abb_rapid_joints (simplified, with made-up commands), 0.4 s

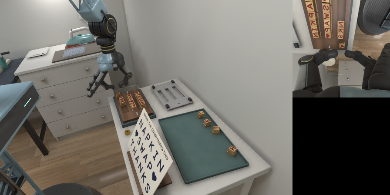R joints -24 30 19 124 -18 30 -136, 460 336 78, -2 -2 -100, -97 -22 2, 18, tips 0 -22 158, 30 125 157, 0 20 160, -30 125 157. Torso joints 487. Base. Camera 583 -401 502, 1 82 -57, 99 -9 -12
MoveAbsJ [-24.3,30.0,18.6,123.7,-18.5,30.3,-136.0], v10, fine, tool0;
g_MoveTo 17.8;
Set_thumb [0.0,-21.6,157.7];
Set_index [30.3,124.5,157.2];
Set_middle [0.0,19.5,159.9];
Set_ring [-30.3,124.9,156.7];
Set_torso [486.9];
Set_base [0.0,0.0,0.0];

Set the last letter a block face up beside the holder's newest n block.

MoveAbsJ [-23.2,30.5,19.8,123.5,-19.0,30.6,-135.7], v20, fine, tool0;
Set_thumb [0.0,-21.2,157.1];
Set_index [30.3,124.7,157.2];
Set_middle [0.0,19.8,160.1];
Set_ring [-30.3,124.8,156.9];
Set_base [-0.1,0.0,0.0];
